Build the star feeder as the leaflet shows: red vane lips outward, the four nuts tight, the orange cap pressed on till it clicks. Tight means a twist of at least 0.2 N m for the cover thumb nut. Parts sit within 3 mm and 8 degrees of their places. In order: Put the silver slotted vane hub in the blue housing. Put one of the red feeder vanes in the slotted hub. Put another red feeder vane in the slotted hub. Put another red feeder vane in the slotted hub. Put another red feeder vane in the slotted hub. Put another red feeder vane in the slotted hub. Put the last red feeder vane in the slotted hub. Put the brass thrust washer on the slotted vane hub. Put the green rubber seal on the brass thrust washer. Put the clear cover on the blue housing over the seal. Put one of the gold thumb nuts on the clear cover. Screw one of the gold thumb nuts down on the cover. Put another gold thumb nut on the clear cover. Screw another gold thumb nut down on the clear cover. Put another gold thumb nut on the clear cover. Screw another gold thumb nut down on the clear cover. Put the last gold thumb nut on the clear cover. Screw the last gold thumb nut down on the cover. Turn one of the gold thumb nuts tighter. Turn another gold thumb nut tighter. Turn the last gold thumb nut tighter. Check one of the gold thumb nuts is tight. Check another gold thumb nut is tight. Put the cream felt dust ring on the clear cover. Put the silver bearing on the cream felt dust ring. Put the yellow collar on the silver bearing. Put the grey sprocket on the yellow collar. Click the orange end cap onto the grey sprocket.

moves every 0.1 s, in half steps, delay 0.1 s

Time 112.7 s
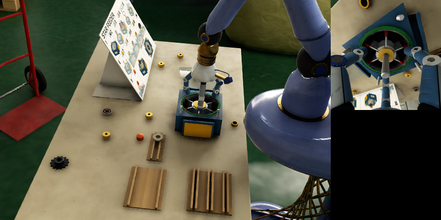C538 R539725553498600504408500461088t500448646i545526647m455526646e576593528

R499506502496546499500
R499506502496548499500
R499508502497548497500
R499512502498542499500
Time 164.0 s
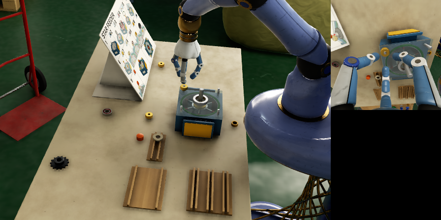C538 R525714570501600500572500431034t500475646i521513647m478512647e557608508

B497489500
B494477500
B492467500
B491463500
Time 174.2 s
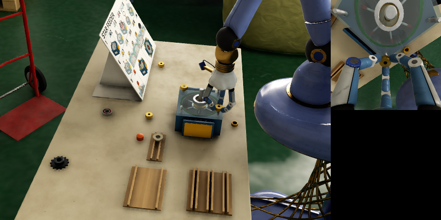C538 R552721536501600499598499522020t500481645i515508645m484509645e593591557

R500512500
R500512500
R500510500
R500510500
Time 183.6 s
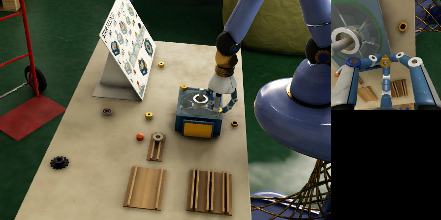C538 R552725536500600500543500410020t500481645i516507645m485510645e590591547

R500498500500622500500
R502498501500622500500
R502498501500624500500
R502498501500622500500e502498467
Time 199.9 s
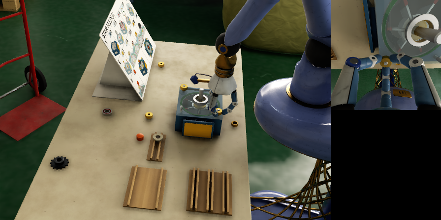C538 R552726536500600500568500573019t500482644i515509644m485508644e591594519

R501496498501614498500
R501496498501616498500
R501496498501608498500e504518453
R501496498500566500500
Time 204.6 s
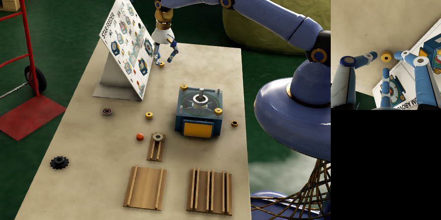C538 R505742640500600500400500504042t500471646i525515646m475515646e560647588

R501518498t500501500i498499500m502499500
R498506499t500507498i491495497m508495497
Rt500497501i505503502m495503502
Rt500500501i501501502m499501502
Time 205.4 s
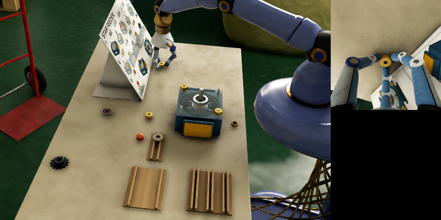C538 R505746639500600499400500504028t500480646i518511647m479512647e559650589

Rt500503499i497498499m504498499
Rt500508497i491495496m510494496
Rt500509496i490494494m512493495
Rt500509495i489493493
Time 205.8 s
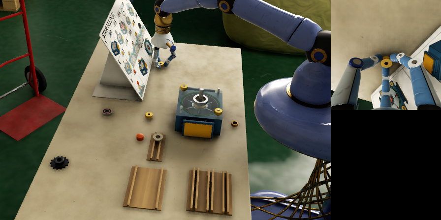C538 R505746639500600499400500504022t500483646i516510646m481511646e559650588

Rt500511494i487491492m512493494
Rt500512494i486490492m514492493
Ri486490492
hold
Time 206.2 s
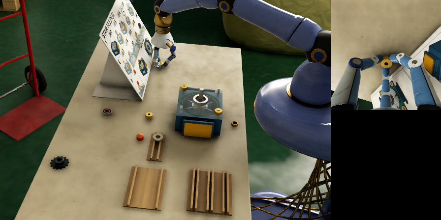C538 R505746639500600499400500504021t500484646i515509646m481511645e559650589

R501496498500498500500
R505478485500486500500
R506456466500470500500
R510438434500444500500t500513494i485489491m515491492
R513432408500418500500t500515493i483488489m518490490
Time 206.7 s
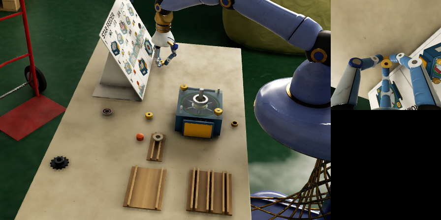C538 R506742636500600499400500494021t500484646i515509646m481510645e560644586

R518434394500400500500t500517492i481486488m520489489
R518440391500390500500t500517490i480486486m520488488
R518448394500388497500
R517452398500388497500t500517491
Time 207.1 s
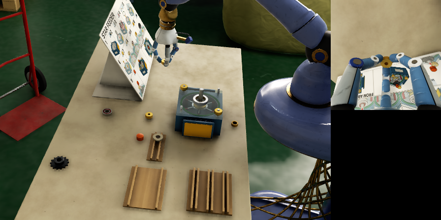C538 R509727613499600500433500426020t500484646i516509645m482511645e568617575

R517460398498388499500
R516466400498388499500
R517474398498386499500e528460471
R517480395498388499500
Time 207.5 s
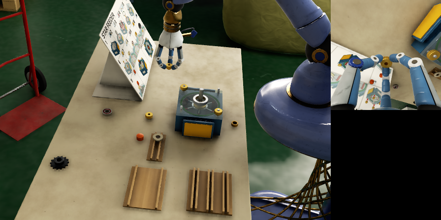C538 R512720594500600500498500400020t500484646i515509645m482510645e574608571

R516486392498388499500
R518488394498390499500
R519490387498388499500
R520488382500390500500
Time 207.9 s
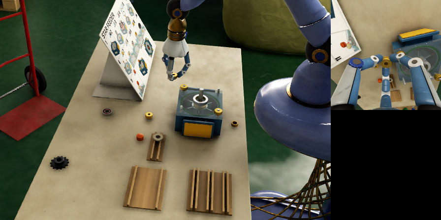C538 R516717572500600500572500430020t500484646i515509645m482510645e578602565

R520488380500398500500
R520490385498410499500
R515498410498434499500e495502496
R510506437498458499500e491510511
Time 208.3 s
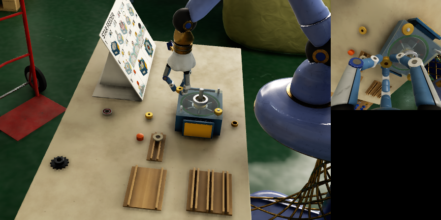C538 R520714547500600501600500498020t500484646i515508645m482510645e581599560

R505506470498480499500
R502502489t500512494i487490492m513492493
hold
hold
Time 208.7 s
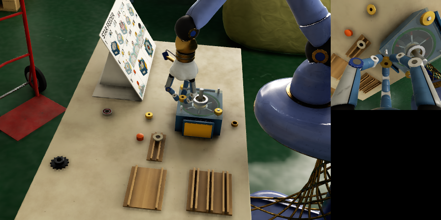C538 R521715539500600501598499518020t500484646i515508645m482510645e579600561

hold
R502502501
R500504503498500499500e497506513
R500508503e494510516
R499510502e492508512
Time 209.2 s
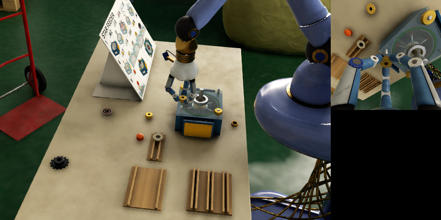C538 R521716539501600500598499518020t500484646i516508645m482510645e579601562

R501510498e495506506
R501510498e495506506
R500512500
R499512502m512491493
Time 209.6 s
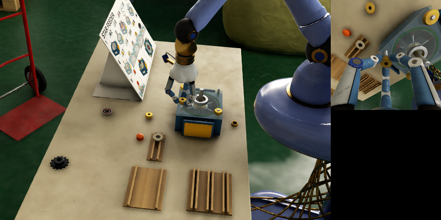C538 R521718539501600500598499518020t500484646i516508645m482510645e577602564

R500512500
R500510500
R500510500
R500510500
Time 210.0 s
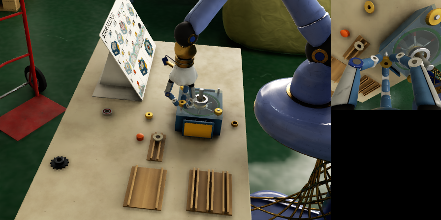C538 R521721539501600500598499518020t500484646i516508645m482510645e576604564

R500512500t500514494i486489492m514491493
R500500500t500516492i484488490m516490491
Rt501517491i482487489m518488490
hold
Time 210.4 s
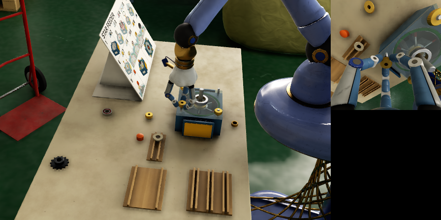C538 R521721539501600500598499518020t500484646i516508645m482510645e576604564

hold
Rm518489490
hold
Ri482488489m517489491
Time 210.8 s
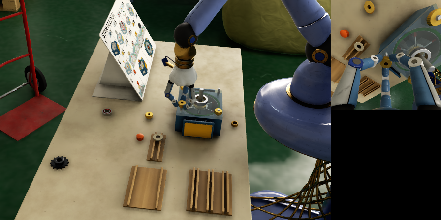C538 R521721539501600500598499518020t500484646i516508645m482510645e576604564

R500498500t501513494i487491493m512492494
R500496500t501513494
R502496501
hold
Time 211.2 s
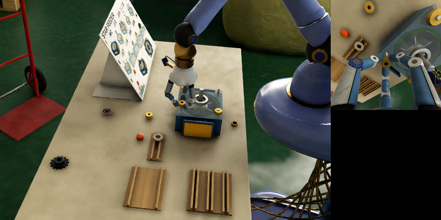C538 R521721539501600500598499518021t500483646i516508645m482510645e576604564

R500502503
R499506502
R500510500
R501512498
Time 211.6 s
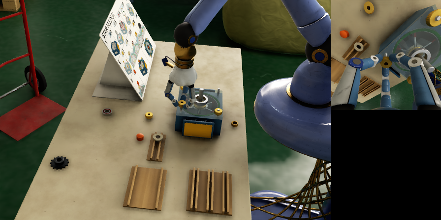C538 R521722539501600499598499518021t500483646i516508645m482510645e575604564

R500512500
R502510501t501515493i485490492m513491494
R502510501t501517491i483489490m515489492
R500512500t501514493i487491492m511491494
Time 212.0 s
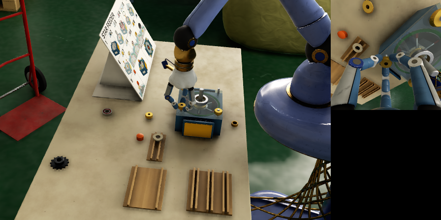C538 R521724539501600500598499518021t500483646i516508645m482510645e574605564

R501510498t501515492i486490492m513491493
R501506498t501516492i483489490m515490492
R500500500t501518490i481488488m517489490
Rt501518490
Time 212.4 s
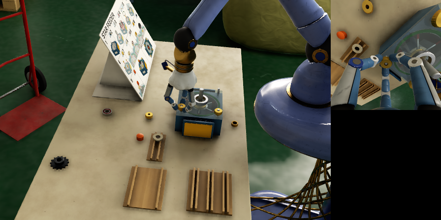C538 R521725539501600500598499518020t500483646i516508645m482509645e574606564

Rt501518490
Rt501518490
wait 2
R503500500500550500500t501519490i480487487m518488489
R503502500500600500500
R503502500501622498500
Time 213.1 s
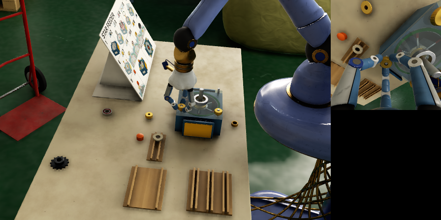C538 R521725539501600499600499494020t500484646i516507645m483510645e574604562

R503500500501622498500
R503502500501624498500
R503502500501624498500t501519490m517487490
R504500498501622498500
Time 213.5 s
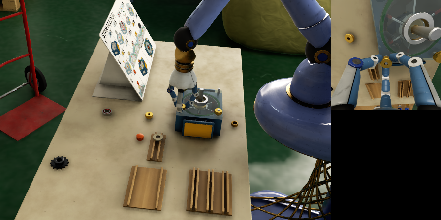C538 R521725540501600499558499419020t500484646i516507645m483510645e574602554

R504502498501624498500
R503502497501624498500
R503502497501622498500
R503502497501622498500
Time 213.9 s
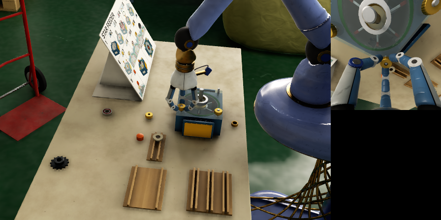C538 R522725540501600499484499401020t500484646i516507645m482509645e575601548

R503502497501624498500t501519490i480488488
R503502497501624498500t501519490e498500456
R503502497500622497500t501519490
R501502496500622497500t501519490
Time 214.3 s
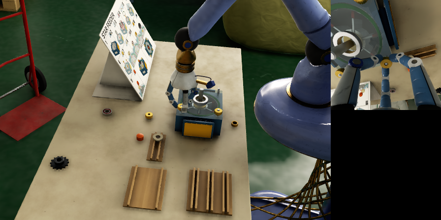C538 R522725539501600500413501451020t500484646i515508645m482509645e575600540

R500502497501624498500t501519490
R500502497501624498500t501519490i480487487
R501502498501624498500t501519490
R501502498501622498500t501518490i480486487
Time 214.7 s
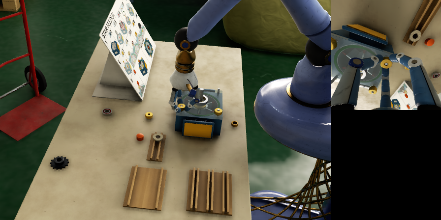C538 R522725539501600499407501538020t500484646i515508645m482510645e575601532

R501502498501622498500t501518490
R501502498501624498500t501518490e500512455
R501502498501622498500t501518490
R501504498501622498500t501518490i479487487m517486490
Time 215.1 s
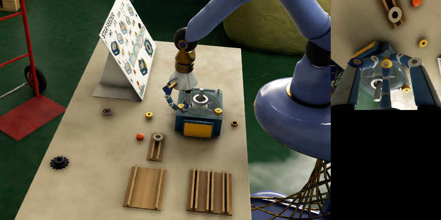C538 R521725539501600499472501596020t500485645i516508645m482510645e575603524

R501504498501624498500t501518490
R504504498501624498500t501518490
R504504498501624498500t501518490i479488487m516486490
R504504498500622497500t502518490
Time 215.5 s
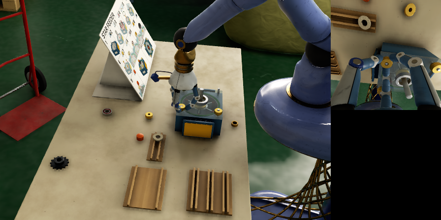C538 R521725539500600499557500582020t500484646i517508646m483510645e575605516

R504504498501622496500t502518490i478489487
R504504498501622496500t502518490e498530451
R504504498501614498500t502519490i478489487
R504504495501574498500t502519490
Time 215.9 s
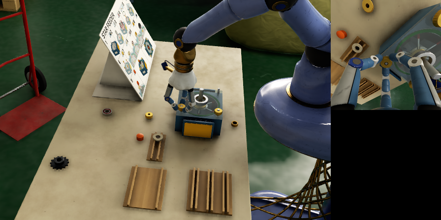C538 R521725540501600499600499507020t500483646i517507645m483509645e574610507

R504504495t502519490m515487491
Rt502519490
Rt502519490i478489487
R500500500500500500500t502519490
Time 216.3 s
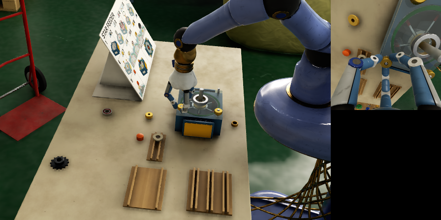C538 R521725540501600500597499474020t500483646i517507645m483509645e574612503

Rt502519490
R501500498t502520489
Rt502520489
R500500500500500500500t502519489
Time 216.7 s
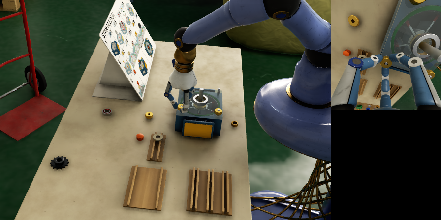C538 R521725540500600500596500474020t500484646i516508645m482509645e574612503

Rt502519489
Rt502519489
Rt502519489
Rt502518490m516488491
R501500498500498500500t501509496i490494495m508494496
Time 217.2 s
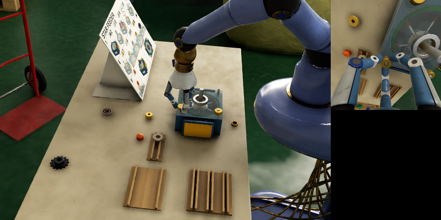C538 R521725540500600500596500474020t500484645i515508645m482509645e574612503

R502504494498494499500t500499500i500500501m501500500
R504502493498466499500i501500500m499500500
R505500494500422500500t500499500i501501500m498501500
R503498497500390503500t500500499i501501499
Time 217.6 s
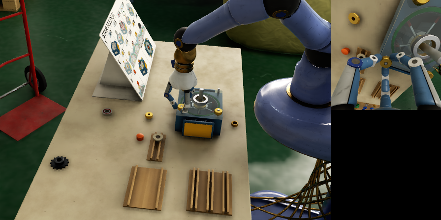C538 R521725540501600500599499483024t500481646i518509646m481509645e574612504

R501498498499378502500t500499499i501501499m497502500
R500498500499376502500t500493500i506503500m494504501
R500498500499376502500t500491500i507504500m496504501
R502498501499376502500
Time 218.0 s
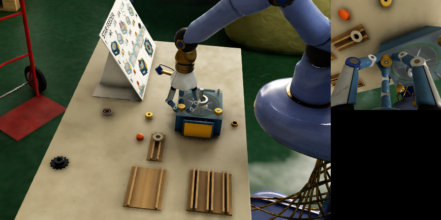C538 R522725539501600500571500571034t500476646i522512646m477512646e575605515

R502498501500378500500t500498500i502501500
R500498500500378500500
R500500500499378502500
R499500502499376502500
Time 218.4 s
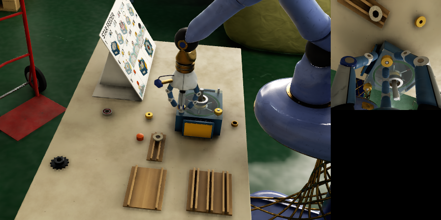C538 R522725539501600500501500600041t500471646i525514646m476514646e575603521

R499498502499378502500
R500498500499376502500
R502500501500376500500
R502500501500378500500
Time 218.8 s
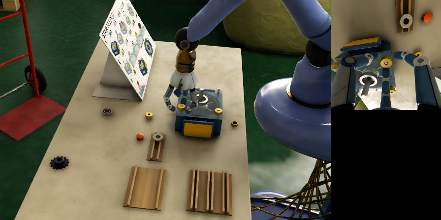C538 R522725539500600500422500562041t500472646i525514646m476514646e575601530

R500498500500378500500
R500498500500378500500
R500500500500376500500e498500530
R500500500498376499500
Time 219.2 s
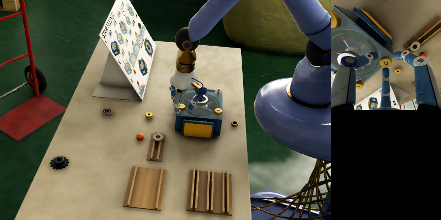C538 R522725539500600500405500467041t500472646i525514646m476514646e575600539

R500500500498376499500
R499500502500378500500
R499500502500378500500
R500498500500376500500
